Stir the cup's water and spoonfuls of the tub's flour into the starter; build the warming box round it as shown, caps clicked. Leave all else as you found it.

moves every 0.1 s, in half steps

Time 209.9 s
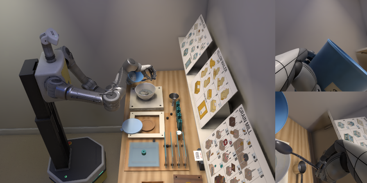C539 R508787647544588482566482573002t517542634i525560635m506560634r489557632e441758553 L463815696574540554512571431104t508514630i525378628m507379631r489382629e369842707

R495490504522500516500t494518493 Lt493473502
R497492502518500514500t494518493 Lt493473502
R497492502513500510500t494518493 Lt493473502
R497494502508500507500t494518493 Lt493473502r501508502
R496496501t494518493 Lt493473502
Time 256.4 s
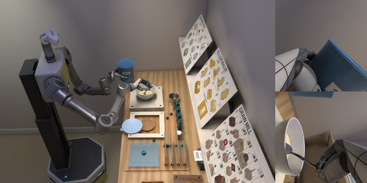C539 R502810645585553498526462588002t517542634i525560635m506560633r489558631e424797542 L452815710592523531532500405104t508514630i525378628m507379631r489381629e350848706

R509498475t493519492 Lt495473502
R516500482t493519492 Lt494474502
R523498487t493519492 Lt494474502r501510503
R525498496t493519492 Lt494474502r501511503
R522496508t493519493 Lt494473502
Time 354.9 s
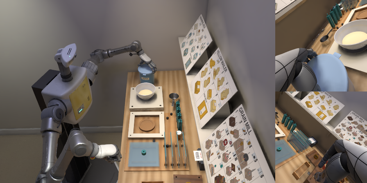C539 R453766449516599504595484525006t516535634i517567635m507547580r489544571e366787432 L498818721499600500417499556104t506538616i525368621m506367621r489370621e394782726

L499502498499462498500
L499502498500462497500
L499502498500462497500
L499502498499462498500
L499502498499462498500
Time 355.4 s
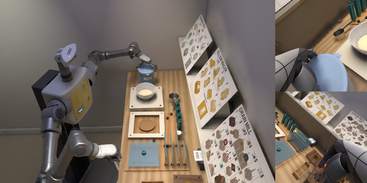C539 R453766449516599504595484525006t516535634i517567635m507547580r489544571e366787432 L499818720499600500403499523104t506538616i525368622m506367621r489370621e389784725

L500502500500462497500
L500502500500462497500
L500502497500462497500
L500502497500462497500
L502502499499464498500
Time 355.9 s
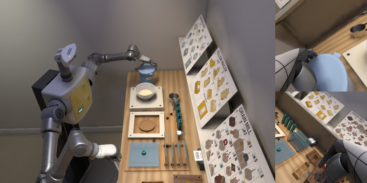C539 R453766449516599504595484525006t516535634i517567635m507547580r489544571e366787432 L499818720499600500401499488104t506538616i525368622m506367621r489370621e389789723

L500502500499462498500
L500502500500462497500
L500502500502462499500
L500502500502464499500
L500502500502462499500
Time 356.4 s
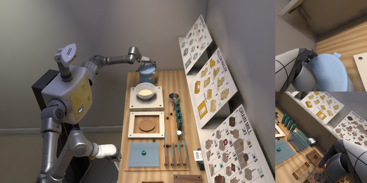C539 R453766449516599504595484525006t516535634i517567635m507547580r489544571e366787432 L499818720499600500411499455104t506538616i525368622m506367621r489370621e393793721

L501502502502462499500
L501502502502462499500
L501502502502462499500
L501502502502462499500
L501502502502462499500
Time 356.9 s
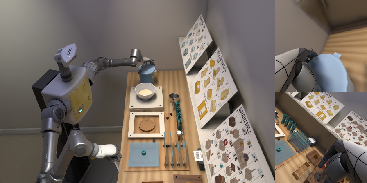C539 R453766449516599504595484525006t516535634i517567635m507547580r489544571e366787432 L500818721499600500432499427104t506538616i525368622m506367621r489370621e400797720

L500502500502464499500
L498502501502468499500
L500502503502474499500
L500502503502480499500
L498502501503486500500t500496503m500501500
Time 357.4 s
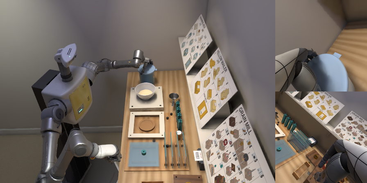C539 R453766449516599504595484525006t516535634i517567635m507547580r489544571e366787432 L500818721500600499454499411104t506538616i525368622m506367621r489370621e407800718

L498502501t500499501i500501500m500501500r500501500
Lt500501500i500499500m500499500r500499500
Li500499499m500499499r500499499
Li500499499m500498499r500498499
Li500499498m500498498r500498498
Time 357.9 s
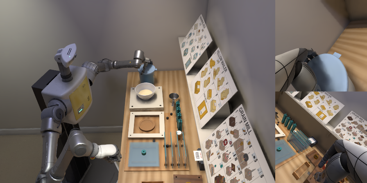C539 R453766449516599504595483525006t516535634i517567635m507547580r489544571e366787432 L500818721499600500456499410104t506539616i525367621m506366620r489369620e408800717

Lt500500499i500496497m500497497r500496497
Lt500501499i500493494m500493493r500494494
Li500492492m500493493r500493493
Lt500500499r500493493
Lr500494494
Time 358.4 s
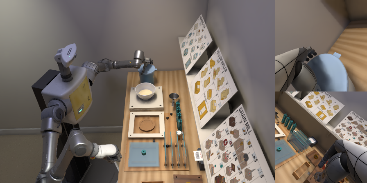C539 R453766449516599504595484525006t516535634i517567635m507547580r489544571e366787432 L500818721499600500456500410104t506539615i525358612m506358613r488361612e408800717

hold
hold
L498482501i499500500e499472516
L498464501500500497500e497450525
L497458502495500491500e486454524
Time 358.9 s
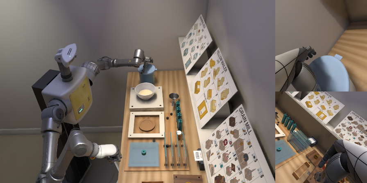C539 R453766450516599504595484525006t516535634i517567635m507547580r489544571e366787432 L500815721500600500456500410104t506538615i525358611m506357612r488357608e408794720

L494462502491502482500t500501499e467474516
L486480505486504475500e449510499
L481498508482504471500e438542482
L476510511483504468500
L472514516481504466500
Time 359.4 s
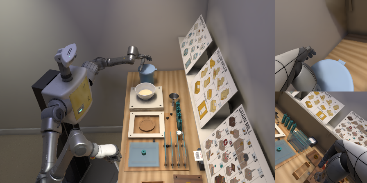C539 R453766449516599504595484525006t516535634i517567635m507547580r489544571e366787432 L498811722520597488454498411104t506538615i525358611m506357612r488357608e394799719

L469516519481504466500
L466520519481502466500
L468522517480502468500
L468522517480502468500
L468524517483502468500
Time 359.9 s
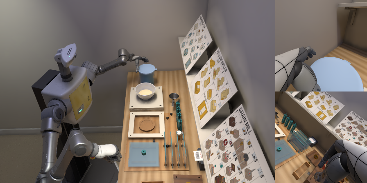C539 R453766449516599504595484525006t516535634i517567635m507547580r489544571e366787432 L491816726549581468449497414104t506538615i524358611m506357612r488357608e374814705

L468528517483504468500
L468530517480504468500
L468532517480502468500
L468534520480502468500
L471534518480504468500
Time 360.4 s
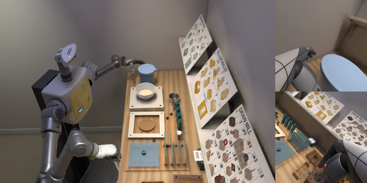C539 R453766449516599504595484525006t516535634i517567635m507547580r489544571e366787432 L485822730567559455446498416104t506538615i524358611m506357612r488357608e361822691

L475536514481504466500
L483536508483502468500
L494530502485500474500
L503524498486500478500
L506518495489502483500
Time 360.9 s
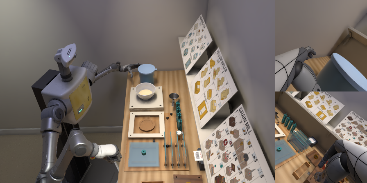C539 R453766449516599504595484525006t516535634i517567635m507547580r489544571e366787432 L481831732579528445443500418104t506538615i524358611m506357612r488357608e358825684

L506512495494502489500
hold
L498500501497500500500
L498498501
L500500500500500500500
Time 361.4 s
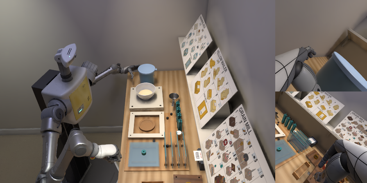C539 R453766449516599504595483525006t516535634i517567635m507547580r489544571e366787432 L482832731580522444443500418104t506538615i524358611m506357612r488357608e359827683

hold
L500500500
L508504494
L520510487
L528514481500502500500
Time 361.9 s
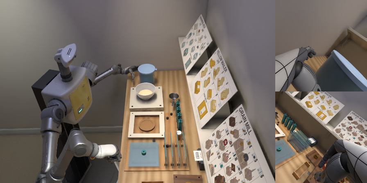C539 R453766449516599504595484525006t516535634i517567635m507547580r489544571e366787432 L484833730580522444443500418104t506538615i524358611m506357612r488357608e361828682

L533516477
L534516476
L530516477
L524512482
L517508486
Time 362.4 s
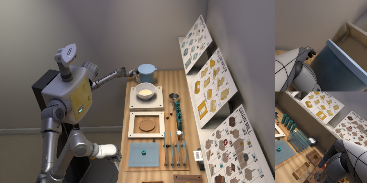C539 R453766449516599504595484525006t516535634i517567635m507547580r489544571e366787432 L494838723579523443442500419104t506538615i524358611m506357612r488357608e367832680

L508504494
hold
hold
Lt500498501i500502502m500502502r500502502
Lt501494504i500505505m500505505r500505505
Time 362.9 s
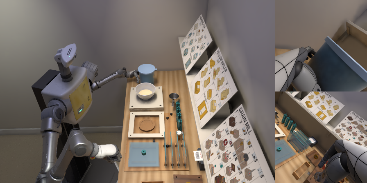C539 R453766449516599504595484525006t516535634i517567635m507547580r489544571e366787432 L495838722579523443442500419104t506538615i524358611m506357612r488357608e368832680

hold
Lt500495505i500504505m500505505r500505505
Lt500495506i500504504m500505505r500505505
Li500505504m500505504r500505504
Lt500495504i500506505m500505505r500505504
